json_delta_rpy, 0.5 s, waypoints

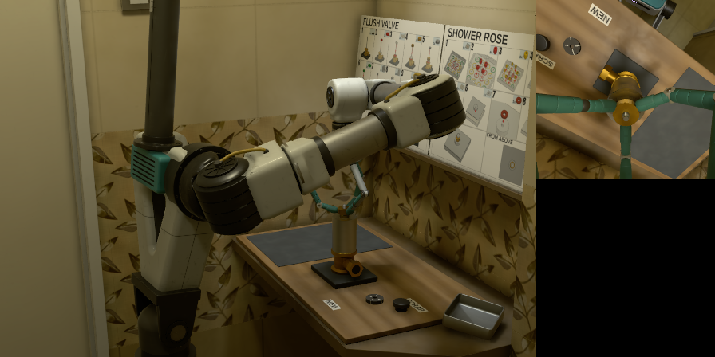R 483 58 149, 0 0 -100, 9 100 0, 26, tips 0 -18 167, 18 10 167, -17 10 167. Camera -503 -1278 727, 49 83 -27, 86 -51 -2

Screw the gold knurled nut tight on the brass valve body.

{"arm": {"position": {"x": 0.2, "y": 0.3, "z": 0.6}, "rotation": {"roll": 0.1, "pitch": 0.0, "yaw": 0.8}, "grip": 0.20, "thumb": {"thumb_x": 0.0, "thumb_y": -5.3, "thumb_z": 0.3}, "index": {"index_x": 3.9, "index_y": 1.8, "index_z": 0.5}, "middle": {"middle_x": -3.4, "middle_y": 1.6, "middle_z": 0.2}}}
